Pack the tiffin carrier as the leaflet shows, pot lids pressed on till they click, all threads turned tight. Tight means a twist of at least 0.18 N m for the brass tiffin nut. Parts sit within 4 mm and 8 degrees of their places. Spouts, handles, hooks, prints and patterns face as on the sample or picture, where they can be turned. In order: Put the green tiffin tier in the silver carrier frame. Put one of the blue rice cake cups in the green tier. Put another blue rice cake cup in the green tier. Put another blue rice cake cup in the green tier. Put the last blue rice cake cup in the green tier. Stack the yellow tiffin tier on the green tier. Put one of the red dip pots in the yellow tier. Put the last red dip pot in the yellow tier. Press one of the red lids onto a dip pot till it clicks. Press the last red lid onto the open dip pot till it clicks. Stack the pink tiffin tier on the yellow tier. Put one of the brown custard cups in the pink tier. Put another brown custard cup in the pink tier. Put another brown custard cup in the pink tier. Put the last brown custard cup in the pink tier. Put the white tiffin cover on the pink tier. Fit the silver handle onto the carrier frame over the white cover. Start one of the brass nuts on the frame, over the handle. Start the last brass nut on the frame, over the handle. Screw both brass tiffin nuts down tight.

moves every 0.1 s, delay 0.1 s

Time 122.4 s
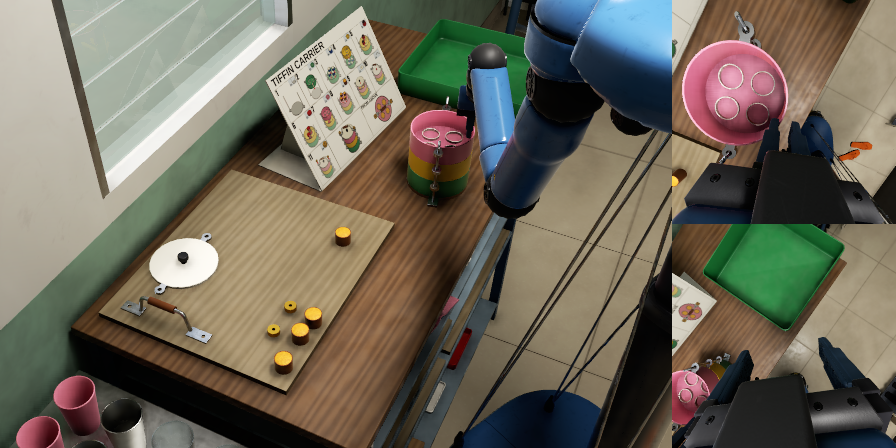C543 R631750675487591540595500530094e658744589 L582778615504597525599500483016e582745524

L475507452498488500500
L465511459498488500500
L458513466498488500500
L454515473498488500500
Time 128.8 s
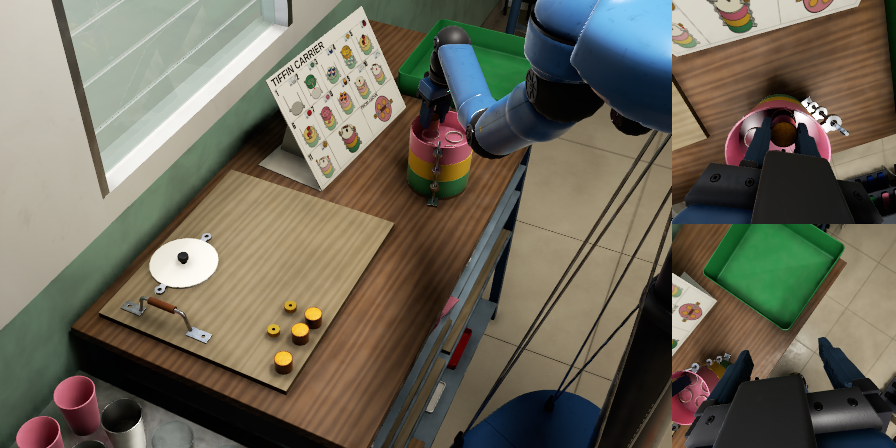C543 R630750674487591540595500530094e658744589 L560785637491599514585500553035e575728550

L500502500
L500501500500499500500
hold
hold
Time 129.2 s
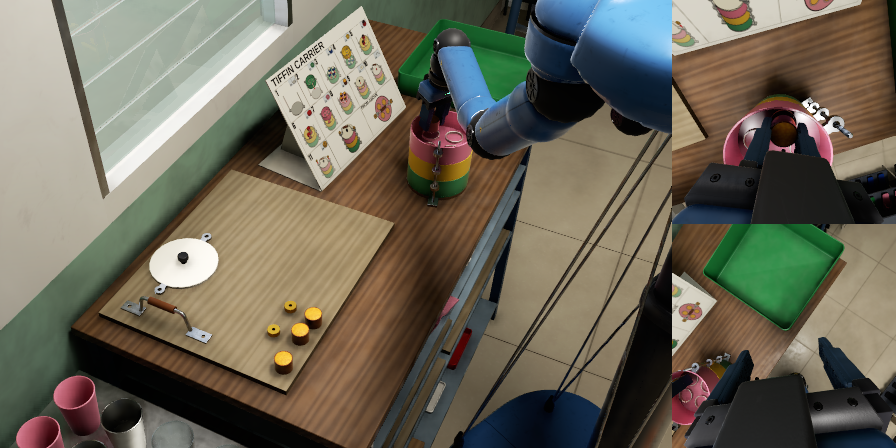C543 R631750674487591540595500530094e658744589 L560786637491599514584500554035e575728550

L500503500
L500506500
L501507500
L501507500
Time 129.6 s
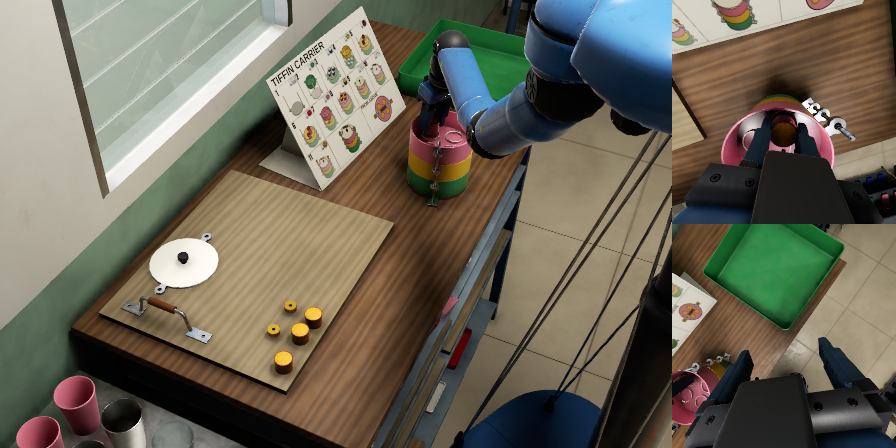C543 R631750674487591540595500530094e658744589 L560787637491599514584500554035e576728550

L500506500
L500505500500501500510
L500503500500500500508
L500501500
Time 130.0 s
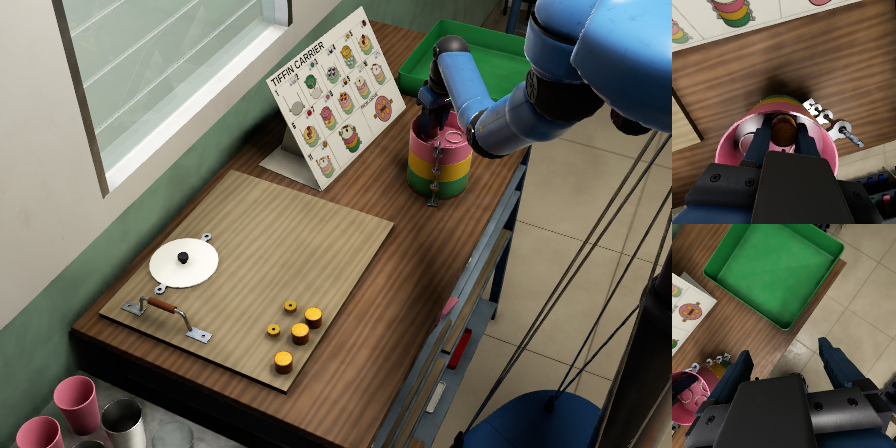C543 R631750674487591540595500530094e658744589 L560790637491599514584500554035e576728550

hold
hold
hold
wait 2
L500492500
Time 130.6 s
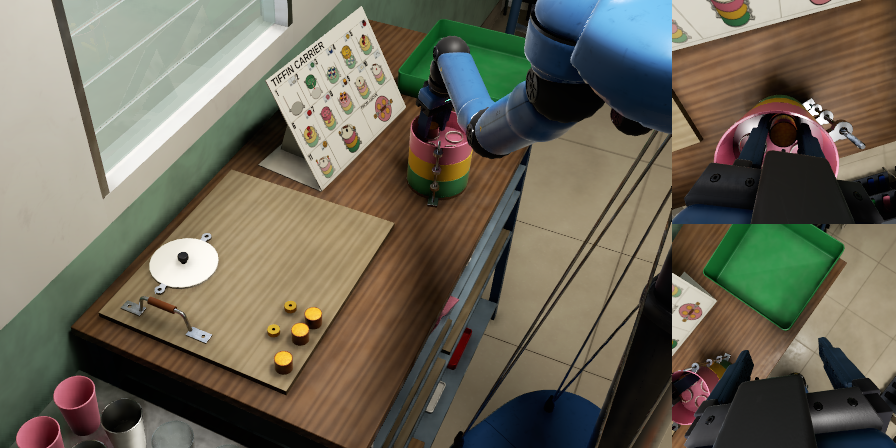C543 R631750674487591540595500530094e658744589 L560791637491599514584500554043e576728550

L499483498
L495473491500501500500
L490467481500502500500
L484474469499506499500
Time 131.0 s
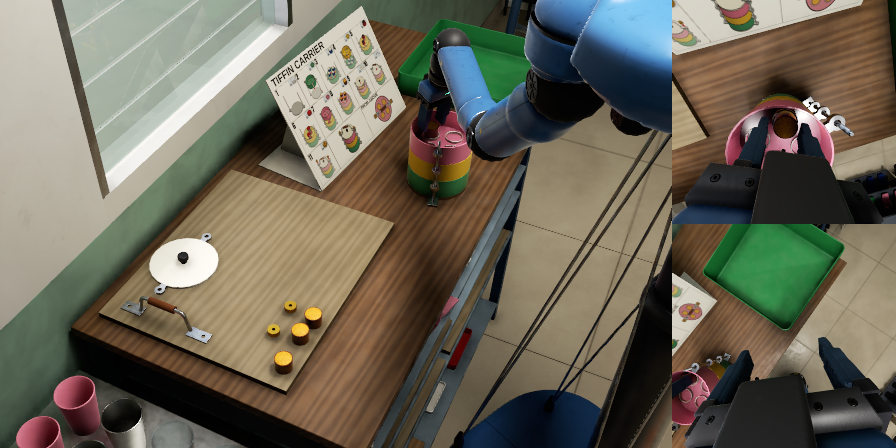C543 R631750674487591540595500530094e658744589 L559783636491598514584500554043e575729548

L478486458498510499507
L476496454498512499500
L475502453498512499500
L476506453498513499500
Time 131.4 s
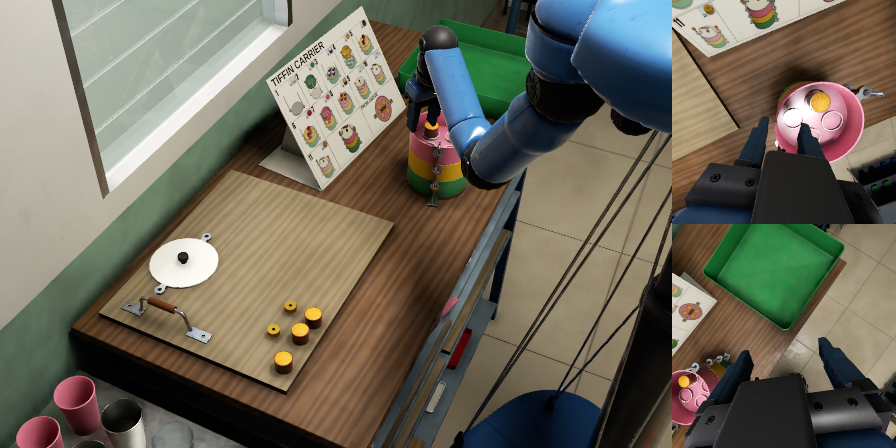C543 R631750674487591540595500530094e658744589 L550776620494599514591500542048e572738536

L476508454497513499500
L476509454497512500500
L476510454498512500500
L476510454498512500500
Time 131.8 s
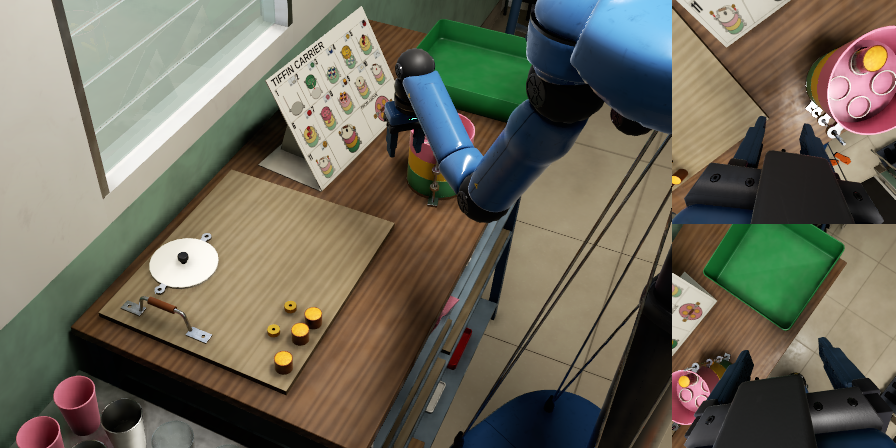C543 R631750674487591540595500530094e658744589 L539779599497599512597500524050e570744522

L476510454497512500500
L476511455497512500500
L476512455498512500500
L476512455498512500500
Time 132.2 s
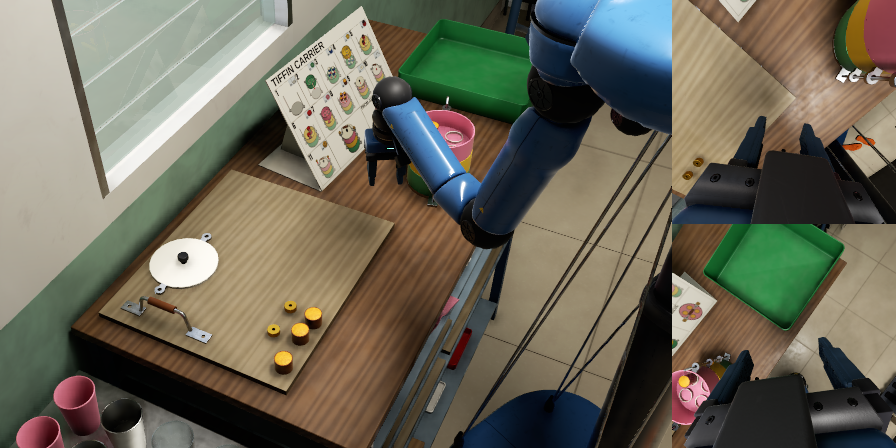C543 R631750674487591540595500530094e658744589 L528783579500600509600500505050e570748509

L476512455497512500500
L476512455497512501500
L476512455498512501500
L476513455498512501500
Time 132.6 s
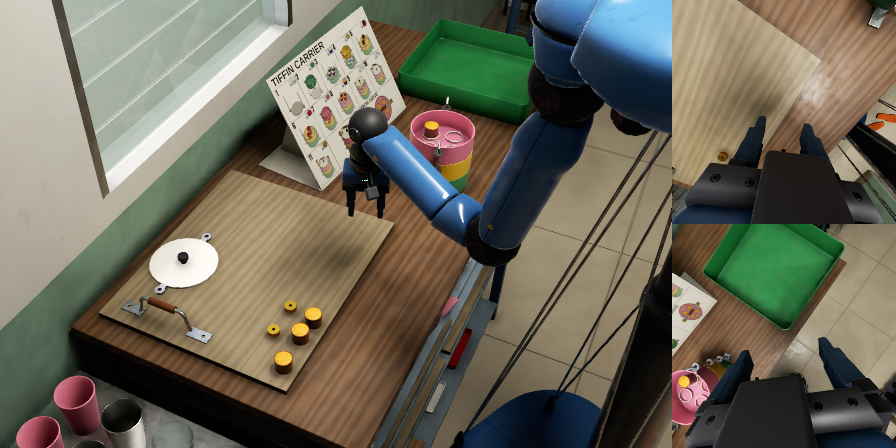C543 R631750674487591540595500530094e658744589 L517789559501600506599500486050e571750501

L476512455498512501500
L476512455497512501500
L476513455497512501500
L476514456498512501500
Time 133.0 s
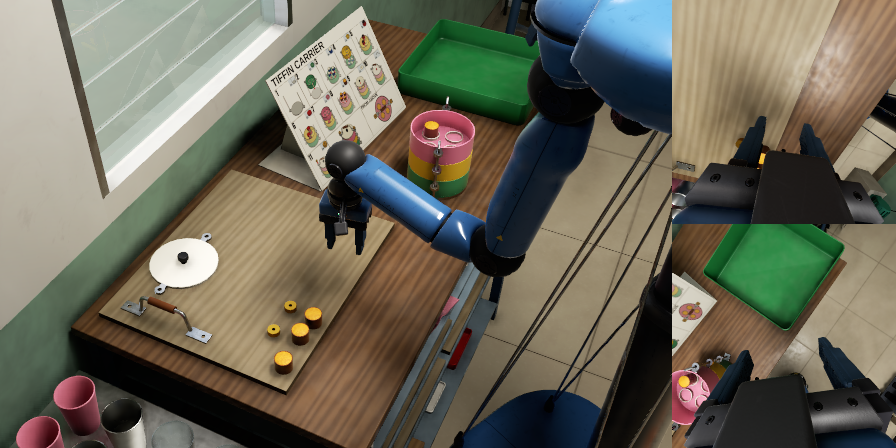C543 R631750674487591540595500530094e658744589 L507793541502600504595500470050e572751496

L476515457498512501500
L476516458498511502500
L478517462498509502500
L485515474
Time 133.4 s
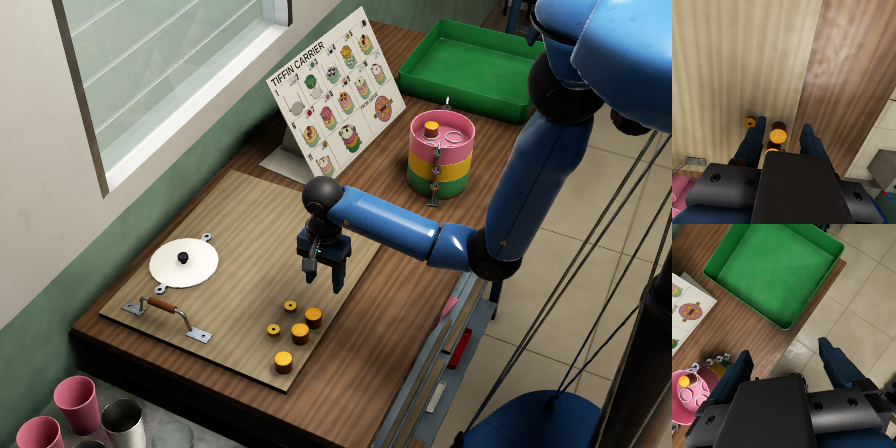C543 R631750674487591540595500530094e658744589 L495801520501600501587500452050e570750493

L492512487
L496508495
hold
L500500500
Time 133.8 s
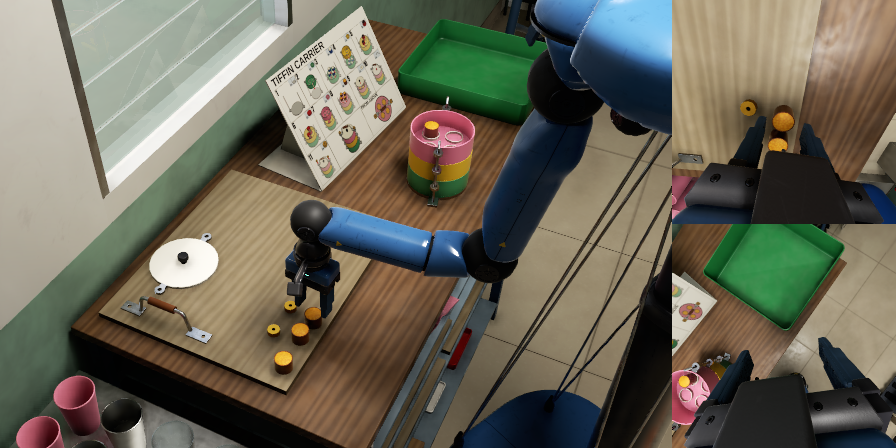C543 R630750674487591540595500530094e658744589 L490807512500600500586500448050e568750493

hold
L500500500
hold
L500501500
L500504500
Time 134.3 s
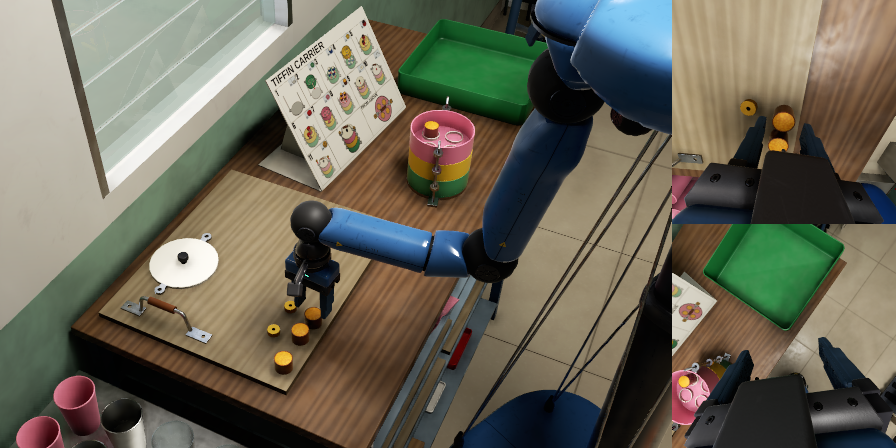C543 R631750674487591540595500530094e658744589 L490807512500600500586500448050e568750493

L500508500500501500500
L500514500
L500518500
L500515500
